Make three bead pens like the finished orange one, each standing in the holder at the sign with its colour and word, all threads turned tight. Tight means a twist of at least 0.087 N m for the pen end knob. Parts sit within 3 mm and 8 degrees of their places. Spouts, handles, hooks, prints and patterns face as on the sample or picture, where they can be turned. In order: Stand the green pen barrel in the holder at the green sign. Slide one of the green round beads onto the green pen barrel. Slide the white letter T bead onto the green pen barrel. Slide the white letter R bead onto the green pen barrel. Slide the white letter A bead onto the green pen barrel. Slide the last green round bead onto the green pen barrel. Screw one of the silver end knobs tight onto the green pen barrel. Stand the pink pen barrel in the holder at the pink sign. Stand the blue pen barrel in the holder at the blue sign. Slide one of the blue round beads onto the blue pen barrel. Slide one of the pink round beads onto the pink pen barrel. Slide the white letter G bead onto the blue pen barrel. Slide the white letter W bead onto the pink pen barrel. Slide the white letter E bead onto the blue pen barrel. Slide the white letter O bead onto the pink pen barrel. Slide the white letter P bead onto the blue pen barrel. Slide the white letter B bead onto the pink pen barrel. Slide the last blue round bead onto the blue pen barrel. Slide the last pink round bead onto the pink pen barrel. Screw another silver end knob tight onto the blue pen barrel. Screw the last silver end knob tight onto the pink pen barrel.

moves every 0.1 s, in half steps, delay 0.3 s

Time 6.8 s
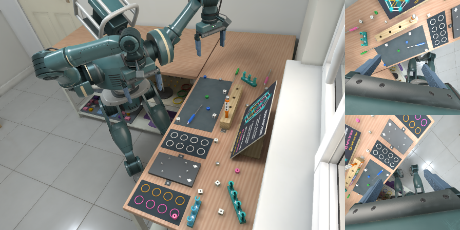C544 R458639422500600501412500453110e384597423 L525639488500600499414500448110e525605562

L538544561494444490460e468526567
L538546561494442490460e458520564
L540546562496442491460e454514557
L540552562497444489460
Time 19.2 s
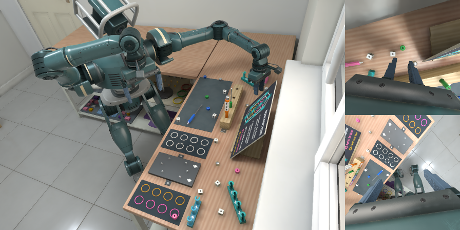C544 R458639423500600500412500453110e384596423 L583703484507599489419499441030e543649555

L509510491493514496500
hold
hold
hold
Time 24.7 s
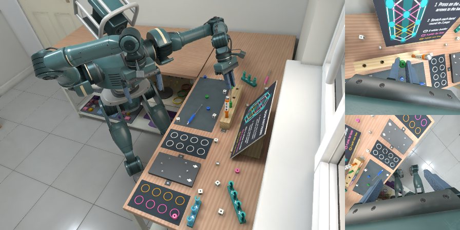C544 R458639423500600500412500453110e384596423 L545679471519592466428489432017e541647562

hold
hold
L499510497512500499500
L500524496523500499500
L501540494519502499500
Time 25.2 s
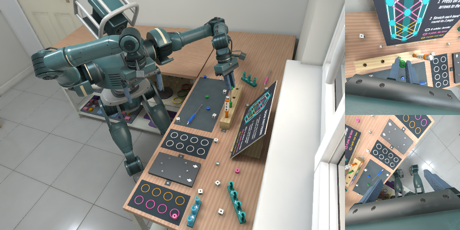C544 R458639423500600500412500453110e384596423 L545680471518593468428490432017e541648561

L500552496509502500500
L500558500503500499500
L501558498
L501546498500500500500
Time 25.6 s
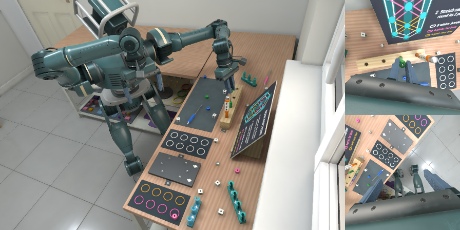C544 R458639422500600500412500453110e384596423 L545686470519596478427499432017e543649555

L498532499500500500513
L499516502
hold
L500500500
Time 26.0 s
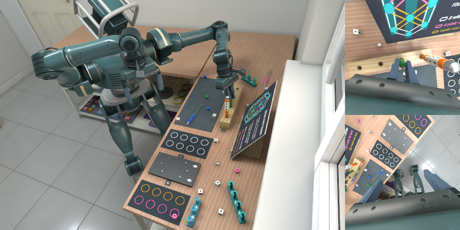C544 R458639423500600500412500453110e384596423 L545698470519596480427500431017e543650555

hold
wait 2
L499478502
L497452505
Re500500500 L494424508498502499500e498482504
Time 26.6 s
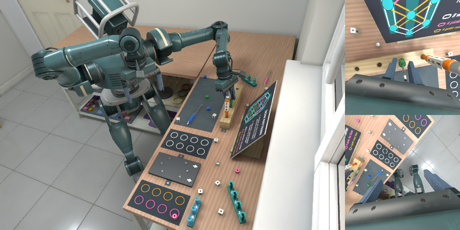C544 R458639423500600500412500453110e384596423 L545699470519596479427500431030e543650555

L488406510
L484396501498504499500
L479404484498506499500
L478436448497506496500
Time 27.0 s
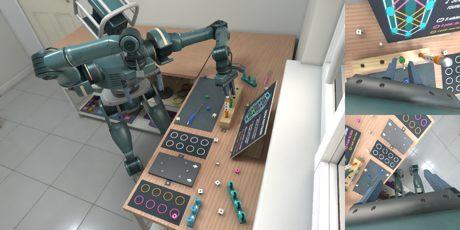C544 R458639423500600500412500453110e384596423 L544687471519596478427500432030e543647556

L475470415497508496500
L476498395496508498500
L477514393495506497500
L477526393496506495500e498494409
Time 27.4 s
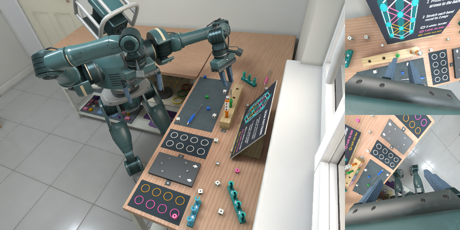C544 R458639423500600500412500453110e384596423 L539670464520595476424500435030e546645542

L479532394496506495500e492498408
L482532396495506497500e488508415
L482536396495506497500e483510417
L481540398495506497500
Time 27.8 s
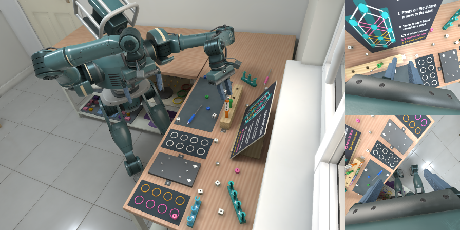C544 R458639423500600500412500453110e384596423 L534673441521594473421500439030e546644521

L479540397495506497500
L479540397496506498500
L480544399496504498500
L478546400496504498500
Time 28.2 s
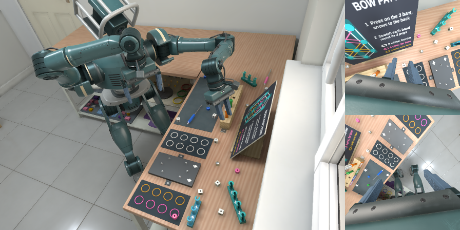C544 R458639423500600500412500453110e384597423 L531679422521593470418500442030e543646508

L477548405496504498500
L475554406496504498500
L473560409496504498500
L473564418
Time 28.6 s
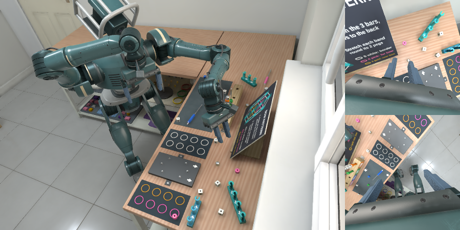C544 R458639423500600500412500453110e384597423 L525689397521592467416499445030e531650485

L470566428e428520440
L477554445
L485536463
L494520481
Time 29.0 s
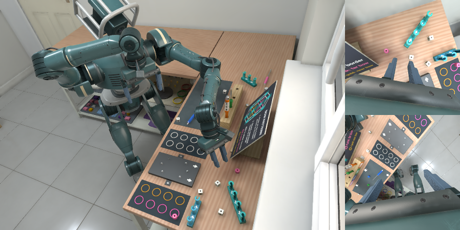C544 R458639423500600500412500453110e384597423 L520700381520592466415499447030e520654474

hold
hold
hold
L502522501500490500500
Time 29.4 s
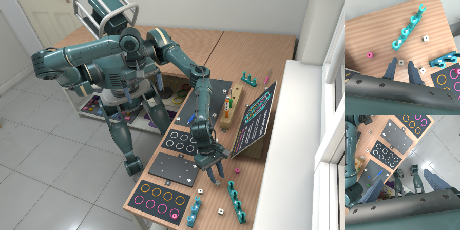C544 R458639423500600500412500453110e384597423 L516709372521591465415499447030e509657466

L501542503500482500500
L499546502500486500500
L502536501498492499500
L500522500
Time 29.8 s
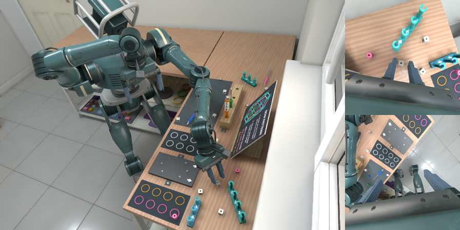C544 R458639423500600500412500453110e384597423 L516712372522591466418499443030e508659465

hold
L500500500
L500500500500500500470
hold
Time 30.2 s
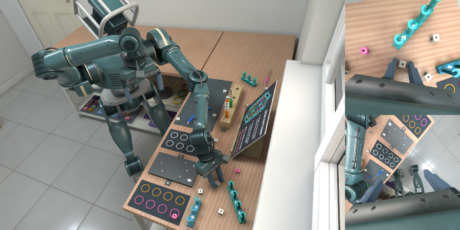C544 R458639423500600500412500453110e384597423 L516718372524591467421499438030e507661465

L500500500
hold
hold
hold
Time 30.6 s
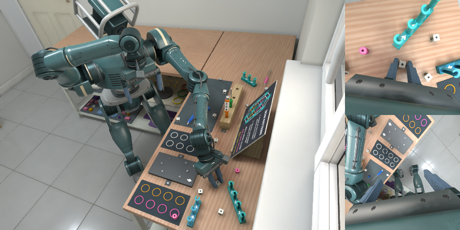C544 R458639423500600500412500453110e384597423 L516718372524591467421499438016e507661465

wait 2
L503478506
L506454514500498500500
L516432535500496500500
L524424558500494500500e575462550
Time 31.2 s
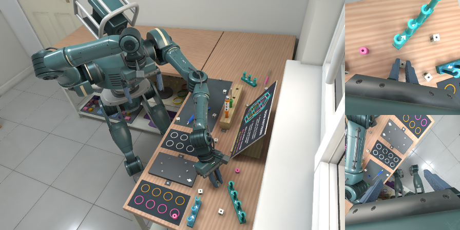C544 R458639423500600500412500453110e384597423 L516718372524591467421499438016e507661465

L531418570497492501500
L531422575497490501500
L532424577497488501500
L532426582497488501500
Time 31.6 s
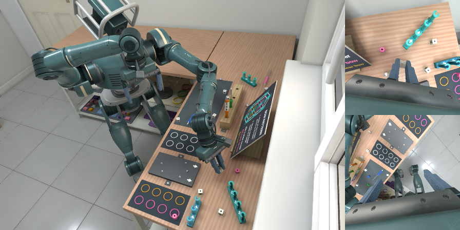C544 R458639423500600501412500453110e384597423 L521701383526591467424498435016e522654475

L532430586497488501500
L530438590497488501500
L530446594497486501500e543478579
L530454599497484501500e538478583
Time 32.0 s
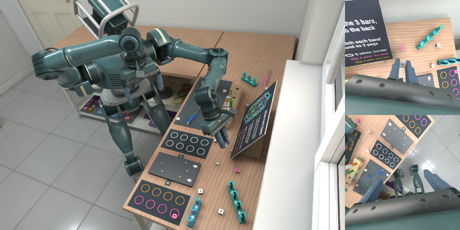C544 R458639423500600501412500453110e384597423 L528685401529590466429496429016e535648490

L525462603497482501500
L525470608496480500500
L527476609496480500500
L527482609496482500500
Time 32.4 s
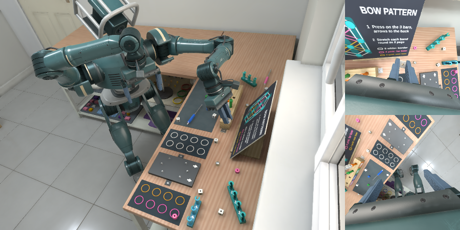C544 R458639423500600500412500453110e384596423 L533676419532589467436494423016e541645503

L529490610496482500500
L530496611496482500500
L535506606498484499500
L535516597498486499500
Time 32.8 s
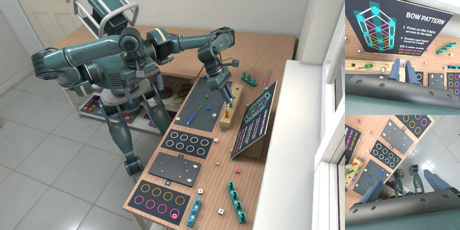C544 R458639423500600501412500453110e384597423 L539671442537587467447491415016e546644524

L529518574498488499500
L519514550498492499500
L509508525
hold
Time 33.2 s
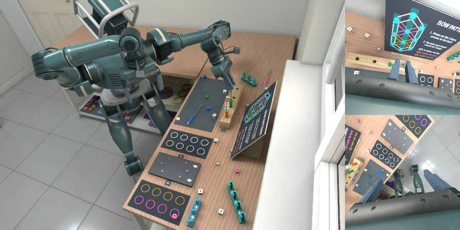C544 R458639423500600500412500453110e384597423 L546673466542586470458489410016e544647551

hold
hold
L498502499
L495504502
L493504505
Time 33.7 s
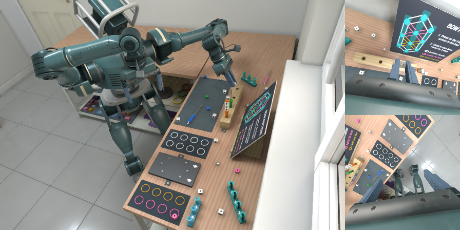C544 R458639423500600500412500453110e384597423 L547674469542586470459489409016e543647555

L492504507
L493506505
L496508503
L500510500
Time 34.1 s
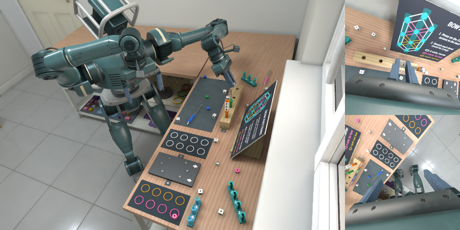C544 R458639423500600500412500453110e384597423 L546675470542586470459489409016e543647556

L500510500
L500508500
L500506500
L500504500
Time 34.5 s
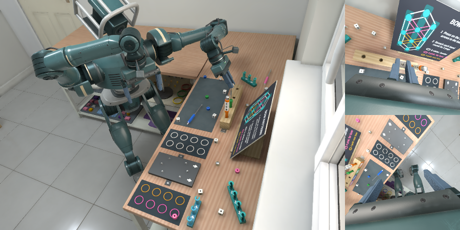C544 R458639423500600500412500453110e384597423 L546677470542586470459489409016e543647556

L498504504
L496506507
L497506505
L499506502502500501500
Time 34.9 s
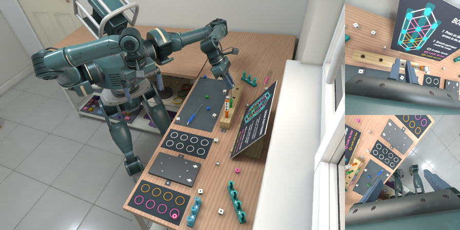C544 R458639423500600500412500453110e384597423 L545678470542586470459489409016e543648557

L500508500505500503500
L500508500505500503500
hold
hold
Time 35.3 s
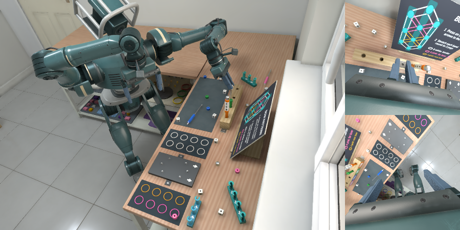C544 R458639423500600500412500453110e384597423 L545679471542586472460490409016e543648557

hold
L500514496513502505500
L502530492522502509500
L501550494519500507500
L501560498
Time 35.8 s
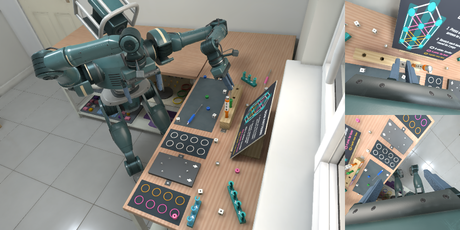C544 R458639423500600500412500453110e384597423 L545680471541587473460491409016e543648555

L500554500
L500542500500500500514
L501522498
hold
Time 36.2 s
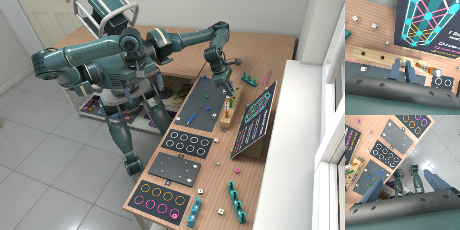C544 R458639423500600500412500453110e384597423 L545691470537591483459499409016e544650551

L500500500
hold
hold
L509486496501496503500e504492493
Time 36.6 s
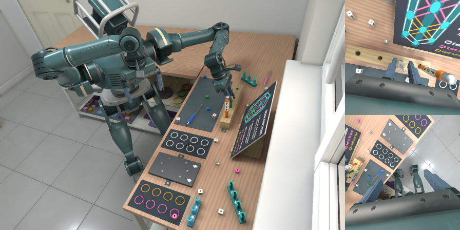C544 R458639423500600500412500453110e384597423 L545695470537591483459499409030e544650551

L524476492502488505500e505492487
L551484493503476508500e507494481
L573502502505466512500
L575512533504464513500
L570520564502468513500
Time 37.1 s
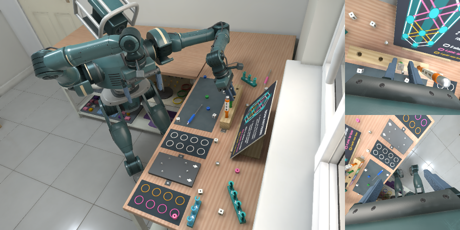C544 R458639423500600500412500453110e384597423 L549692469535593486465499406030e545649549

L563522582500472509500
L559524585500474509500
L561526582502474510500
L568528578500474509500
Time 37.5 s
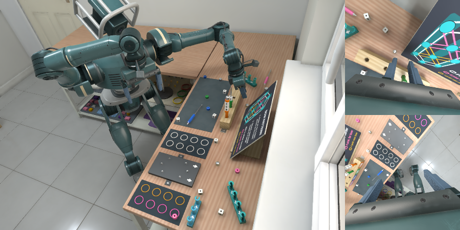C544 R458639423500600500412500453110e384596423 L565695477528596496489499401030e543649556

L575532568500476509500
L579534561499474511500
L580534551498476508500
L580532546498478508500
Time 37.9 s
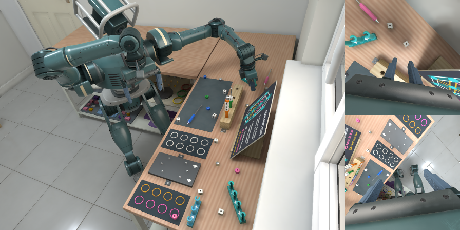C544 R458639423500600500412500453110e384596423 L579701495522598501509499400030e540649564

L561524534499482506500
L541516521500488504500
L520508510500494500500
hold
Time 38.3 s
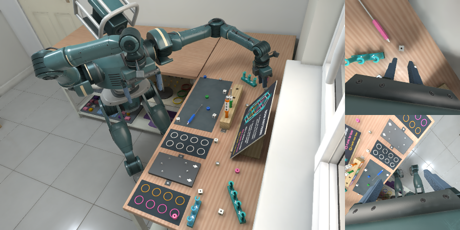C544 R458639423500600500412500453110e384596423 L594707504515599503524499403030e541649562

L500500500
hold
L500504500
L500522500500496500500
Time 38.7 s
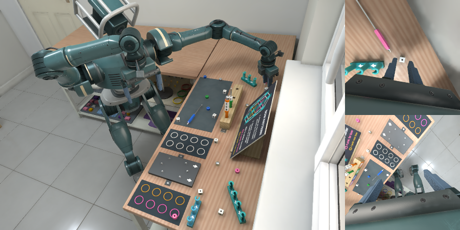C544 R458639423500600500412500453110e384596423 L600709507513599503530499405030e541650560

L500540500500492500500
L501544498500492500500
L501536498
L500522500
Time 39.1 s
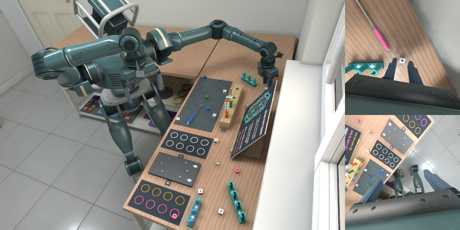C544 R458639423500600500412500453110e384596423 L600714507513599504533499406030e542651560

hold
hold
L500500500500500500470
hold
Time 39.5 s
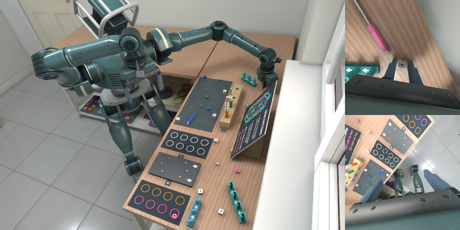C544 R458639423500600500412500453110e384596423 L600719507513599504534499406030e542651559

hold
hold
hold
hold
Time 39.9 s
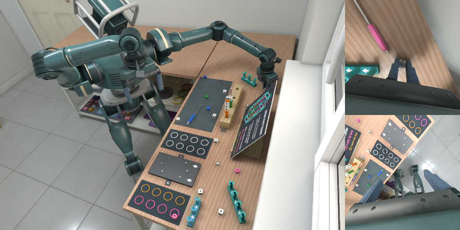C544 R458639423500600500412500453110e384596423 L600719507513599504534499406016e542651559

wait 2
L495478497500502500500
L485456490500506500500
L465440473499516497500
L443438454497526496500
L432438449496530495500
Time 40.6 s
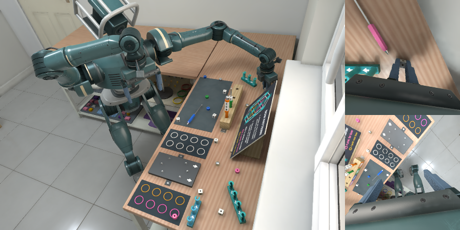C544 R458639423500600500412500453110e384596423 L599716507513599504533499406016e542651560

L428436444496532495500
L428436444496530495500
L427434442496530495500
L431434442495528497500
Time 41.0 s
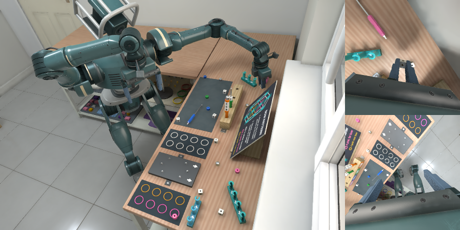C544 R458639423500600500412500453110e384596423 L589704499516599500518497402016e540649563

L433432443496526498500
L433434443496526498500
Re500500500 L430440443495528497500e512488464
L423452444495532497500
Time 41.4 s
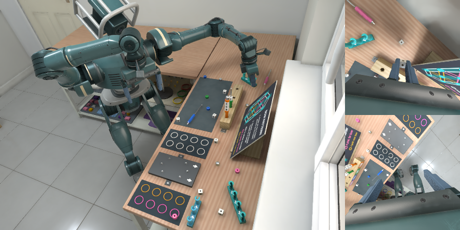C544 R458639423500600500412500453110e384596423 L573690487519598492495493400016e541648562

L425466450495532497500
L437482460495528497500
L458490473495520497500
L478496486497512501500
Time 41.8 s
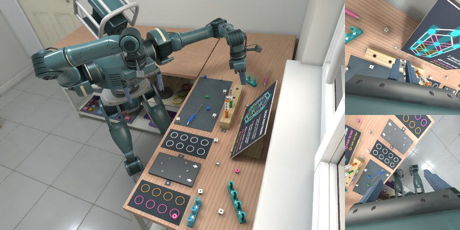C544 R458639423500600500412500453110e384596423 L558677475520597485474491404016e544647555

L493500496
hold
hold
L500500500
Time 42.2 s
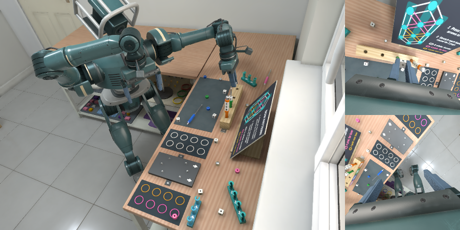C544 R458639423500600500412500453110e384596423 L548674469518596479459488410016e545646551

L496502503
L493504505
L492504507
L492504507
L492504507
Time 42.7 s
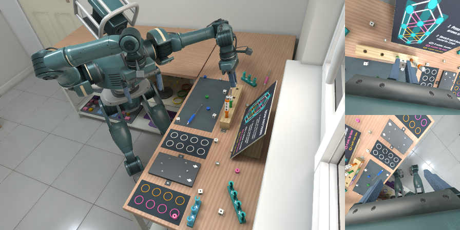C544 R458639423500600500412500453110e384596423 L547675469518596479459488410016e544646551

L493504505
L494506503
L497508501
L500510500
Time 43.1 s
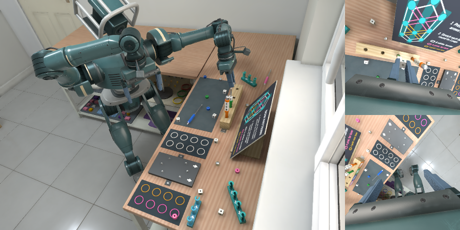C544 R458639423500600500412500453110e384596423 L545676470518596479459488410016e544646552

L500508500
L500506500
L500506500
L499506502
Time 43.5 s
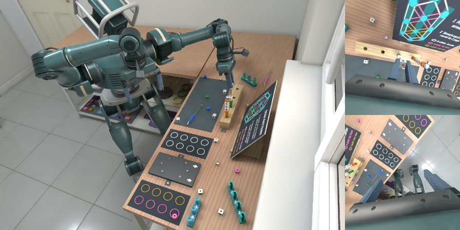C544 R458639423500600500412500453110e384596423 L545677471518596479459488410016e544647553

L498504504
L499506502
L500508500
L500508500502500501500
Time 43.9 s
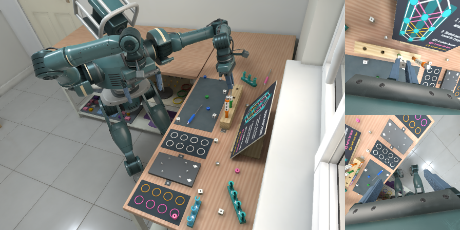C544 R458639423500600500412500453110e384596423 L545679471518596479459488410016e544647554

L500506500506500501500
L498504499
hold
hold
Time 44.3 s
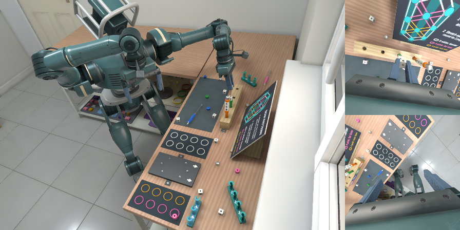C544 R458639423500600500412500453110e384596423 L545680471518596480459489409016e544647553

hold
L501510498511500506500
L503522495522500509500
L503536495519500507500
